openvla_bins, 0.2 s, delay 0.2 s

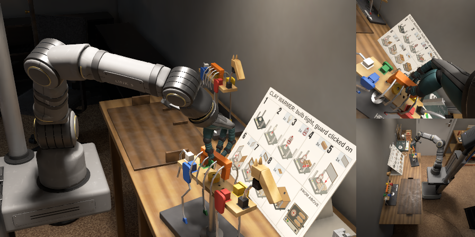R 93 77 964, 1 90 44, 85 -23 46, 14, tips 12 19 105, 21 44 106, 5 47 106. Base. Camera 761, 0 -90 -44

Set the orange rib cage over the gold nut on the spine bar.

128 129 128 128 128 128 0 128 128 128 128 128 128 128 128 128 128 128 128
